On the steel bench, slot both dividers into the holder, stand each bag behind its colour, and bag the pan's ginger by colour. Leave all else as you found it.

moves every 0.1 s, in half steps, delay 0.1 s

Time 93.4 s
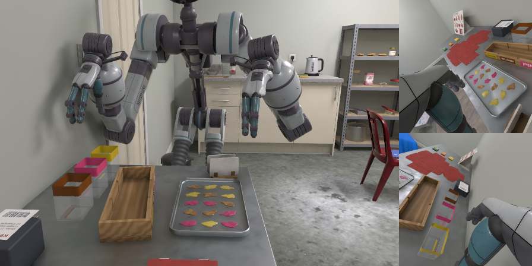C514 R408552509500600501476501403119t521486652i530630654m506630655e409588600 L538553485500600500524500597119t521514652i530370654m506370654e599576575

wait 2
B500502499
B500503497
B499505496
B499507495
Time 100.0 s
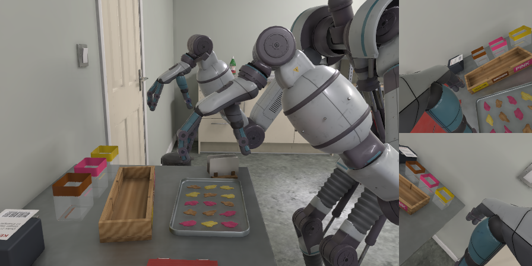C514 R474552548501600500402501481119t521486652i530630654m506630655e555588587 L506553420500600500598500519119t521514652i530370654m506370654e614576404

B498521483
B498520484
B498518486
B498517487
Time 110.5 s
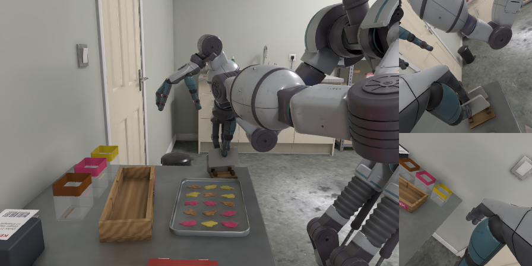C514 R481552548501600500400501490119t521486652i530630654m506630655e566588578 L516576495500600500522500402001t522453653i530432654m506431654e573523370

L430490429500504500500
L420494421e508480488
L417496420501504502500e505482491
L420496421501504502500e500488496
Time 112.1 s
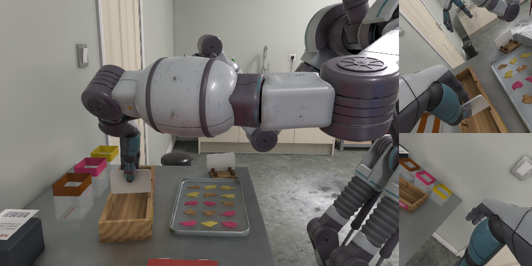C514 R480552548501600500400501490119t521486652i530630654m506630655e566588578 L455573435498600503511503401000t522453653i530432654m506431654e561518378

hold
hold
L500500500
L498502501
L499504503498498501500
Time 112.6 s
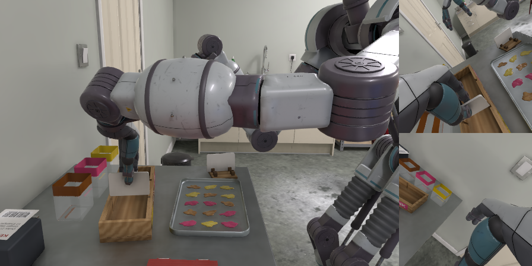C514 R481552548501600500400501490119t521486652i530630654m506630655e566588578 L454574435498600502512502401000t522453653i530432654m506431654e561518378

L499508503
L501516502
L500522500
L500518500
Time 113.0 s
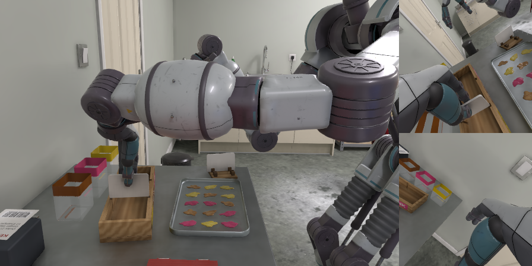C514 R481552548501600500400501490119t521486652i530630654m506630655e566588578 L454576435498600501512502401000t522453653i530432654m506431654e561519378

hold
hold
hold
L500518500
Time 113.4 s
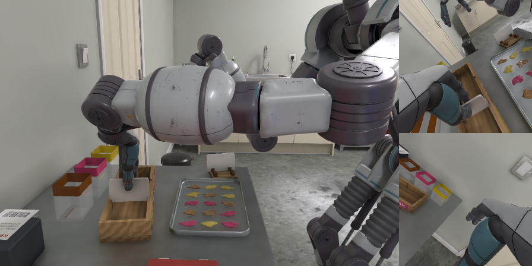C514 R481552548501600500400501490119t521486652i530630654m506630655e566588578 L454578435498600501512502401000t522453653i530432654m506431654e561520378

L500538500
L500540500
L500526500
L500512500
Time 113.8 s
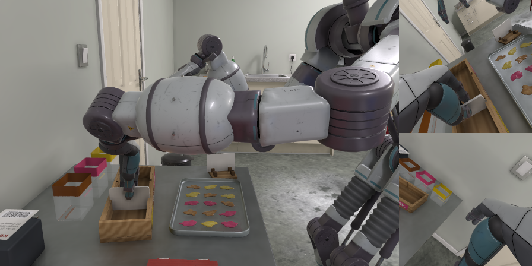C514 R480552548501600500400501490119t521486652i530630654m506630655e566588578 L454585435498600502512502401000t522453653i530432654m506431654e561523380

hold
L500502500
hold
Lt501492497i499506498
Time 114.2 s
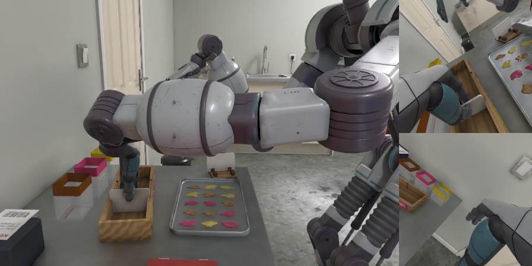C514 R481552548501600500400501490119t521486652i530630654m506630655e566588578 L454585435498600501512502401000t522453653i530432654m506431654e561523380

L500500500t500497499i500502499m500501499
Lt500501500i500499500m500499500e500492496
L500498500
L500494500t500501500i500499500m500499500
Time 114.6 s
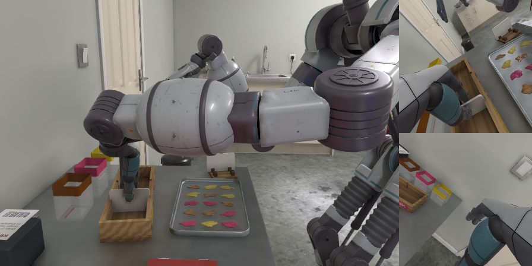C514 R481552548501600500400501490119t521486652i530630654m506630655e566588578 L454585435498600501512502401003t522454653i530431655m506430654e561522379

L500486500t500501500i500499500m500499500
L500476500t500503500i500497500m500497500
L503462503t500506500i500493500m500494500
L509452511t500509500i500490500m500491500
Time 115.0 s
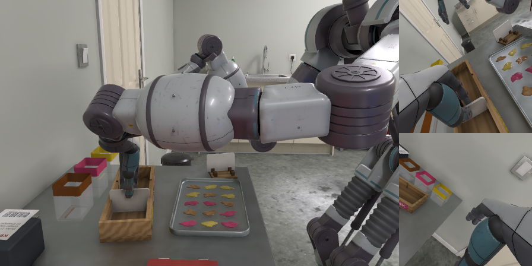C514 R480552548501600500400501490119t521486652i530630654m506630655e566588578 L455580435498600501512502401010t521458653i530427654m506427654e562520378

L530454535500498500500i500492500m500492500
L553464560t500505500e526486474
L568482576e530490473
L572496581502498499500
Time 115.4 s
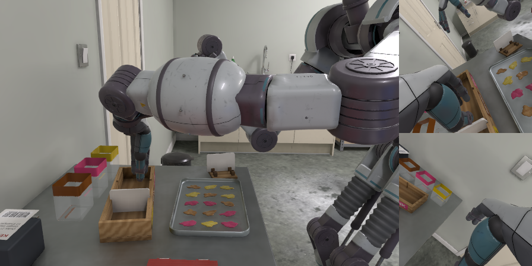C514 R481552548501600500400501490119t521486652i530630654m506630655e566588578 L466572449497600501514501401025t521465653i530419654m506419654e566517373

L573510582501498497500
L570508581
L571508583501500497500
L573508582501498497500e508504494
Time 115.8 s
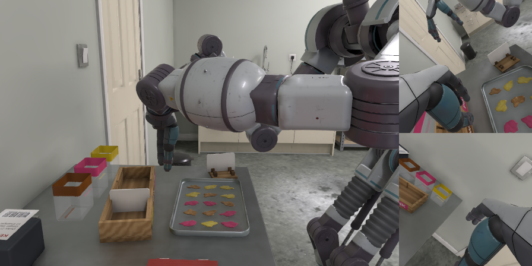C514 R480552548501600500400501490119t521486652i530630654m506630655e566588578 L482574466498600500515500401026t521465653i530419654m506419654e570519371

L573508582e506502498
L572506581e503508501
L573508582e498512505
L571510583501498497500e493512509
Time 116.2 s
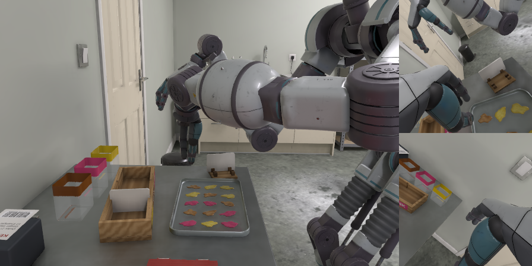C514 R481552548501600500400501490119t521486652i530630654m506630655e566588578 L498576484499600500516500401026t521465653i530419654m506419654e571520371

L571506583e488512514
L570506581e485516517
L569508578502498499500e484518519
L561506570
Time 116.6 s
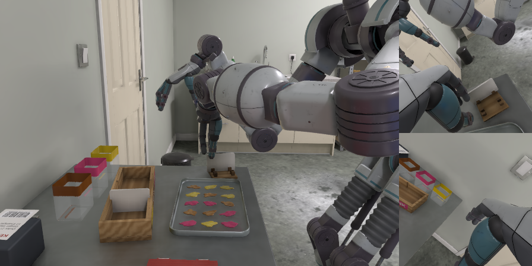C514 R480552548501600500400501490119t521486652i530630654m506630655e566588578 L513578501499600500518500402026t521465653i530419654m506419654e568523374

L545504551
L527504530
L512500512
hold
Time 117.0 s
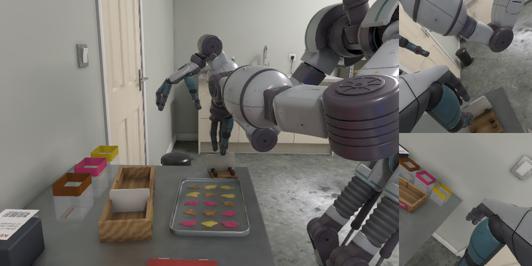C514 R480552548501600500400501490119t521486652i530630654m506630655e566588578 L518578507499600500518500402026t521465653i530419654m506419654e566526377

L500500500499500498500
hold
hold
L496512506500496500500t500499500i500501500m500501500
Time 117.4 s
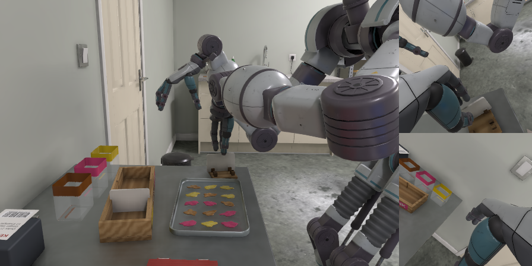C514 R480552548501600500400501490119t521486652i530630654m506630655e566588578 L518578507500600500518500402026t521465653i530419654m506419654e565526377

L496524510500492500500t500495500i500504500m500504500
L497532508500494500500i500504500m500504500
L499530503t500496500i500505500m500505500
L500524500t500496500i500505500m500505500
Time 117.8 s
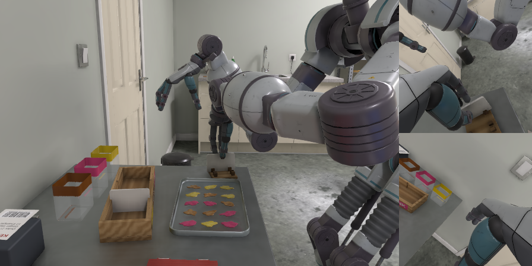C514 R480552548501600500400501490119t521486652i530630654m506630655e566588578 L517584508500600500522500402017t521461653i530424655m506423654e566529379

L500516500i500505500m500505500
Lt500496500i500505500m500505500
L500502500t500496500i500505500m500505500
Lt500496500i500505500m500505500
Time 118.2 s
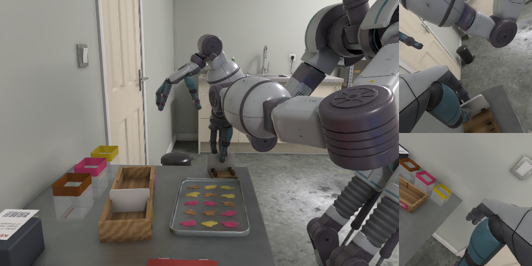C514 R480552548501600500400501490119t521486652i530630654m506630655e566588578 L517586508500600500521500402006t522456653i530430655m506430654e566530379

Lt500496500i500505500m500505500
Lt499500500i500501500m501500500
Lt500495498i499503498m500500499
L500494500t501490497i499505498m500502499
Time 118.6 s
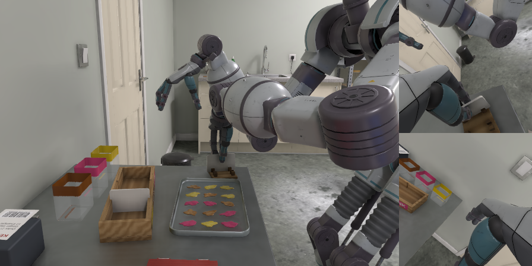C514 R481552548501600500400501490119t521486652i530630654m506630655e566588578 L517586508500600500521500402003t521455653i530433655m506431655e566530379

L500482500t501488496i500507497m500504498
L500464500
L500454500i500508497m500504498e491474495
L500468500
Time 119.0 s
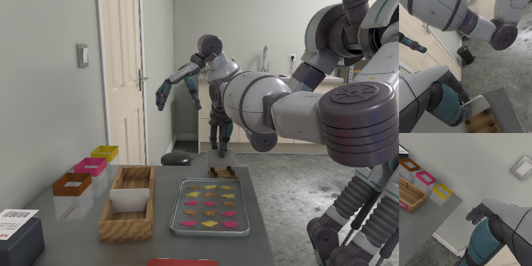C514 R481552548501600500400501490119t521486652i530630654m506630655e566588578 L517579508500600500521500402001t522453653i530433654m506432654e565527378

hold
hold
hold
L482496488
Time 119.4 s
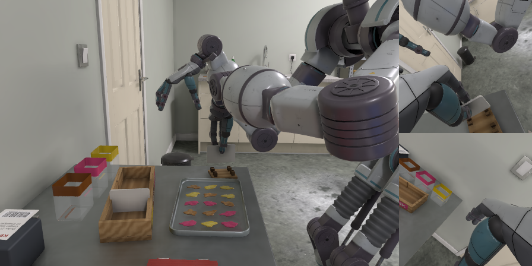C514 R480552548501600500400501490119t521486652i530630654m506630655e566588578 L517579508500600500521500402001t521454653i530433654m505432654e565526378

L461494473
L439490458503502501500
L427490448503504501500
L418488443
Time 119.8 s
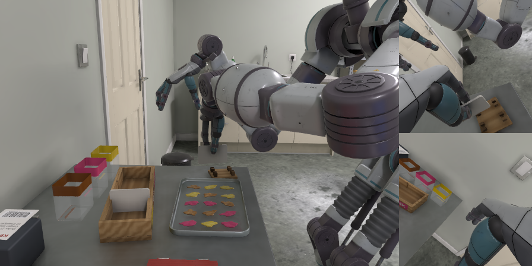C514 R481552548501600500400501490119t521486652i530630654m506630655e566588578 L503576499500600501520501402001t521454653i530433654m505432654e565524377

L417488441501502502500e495484498
L417486441501504502500e493484499
L417486441501504502500e489488505
L416488444501504502500e487492510
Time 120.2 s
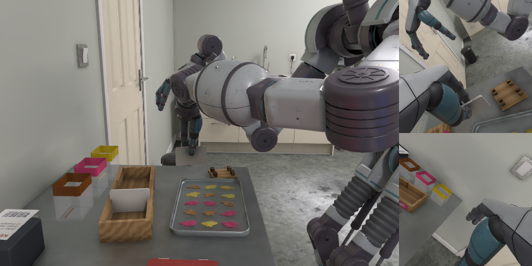C514 R481552548501600500400501490119t521486652i530630654m506630655e566588578 L488574488499600502517502402001t521454653i530433654m505432654e564521377

L415488442e483492511
L415488442501502502500e480492515
L417488441501502502500e477494518
L417484441501504502500e473492524
